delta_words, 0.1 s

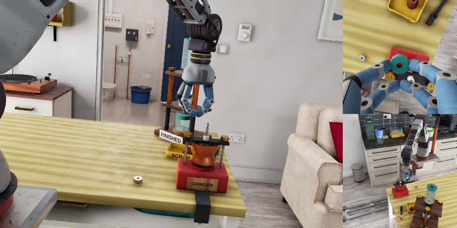R 93 236 913, 0 100 1, 97 -1 23, 24, tips 19 -20 147, 18 20 146, -18 6 142, -18 -7 142. Base. Camera 454, 3 26 96, 100 -10 0

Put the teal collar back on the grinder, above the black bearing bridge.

R right 22 up 17 near 31 ccw 2 close 15t500513495i500483494m500496498r500504498 B500500500
